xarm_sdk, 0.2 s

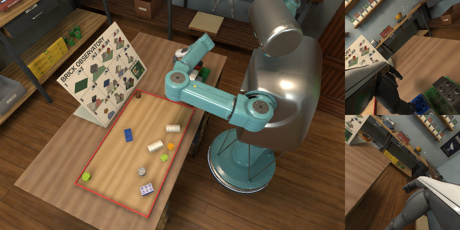R 417 -420 205, 0 0 -100, 98 -20 0, 96, tips 15 -12 123, 21 106 124, 4 106 125. L 517 -65 73, 3 -2 -100, -100 2 -3, 46, tips 13 -5 123, 15 -89 124, 6 -43 74. Base. Camera 229 743 888, 21 -51 -83, -92 -40 1
right.set_servo_cartesian([417.4, -419.9, 204.6, 180.0, -0.2, 78.5])
right.set_gripper_position(850)
right.move_thumb(15.0, -12.0, 123.1)
right.move_index(21.2, 105.6, 124.2)
right.move_middle(4.0, 106.3, 125.3)
left.set_servo_cartesian([516.8, -64.6, 73.2, -178.5, -1.2, -90.9])
left.set_gripper_position(408)
left.move_thumb(13.1, -5.1, 123.0)
left.move_index(14.7, -89.1, 123.9)
left.move_middle(6.0, -43.3, 74.2)
base.move(0.0, 0.0, 0.0)

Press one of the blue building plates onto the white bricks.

right.set_servo_cartesian([419.3, -420.3, 204.2, 180.0, -0.2, 78.5])
left.set_servo_cartesian([517.0, -62.4, 62.7, -175.1, 0.4, -90.9])
left.set_gripper_position(433)
left.move_thumb(15.0, -2.7, 124.0)
left.move_index(14.7, -89.0, 123.9)
left.move_middle(6.0, -43.3, 74.3)
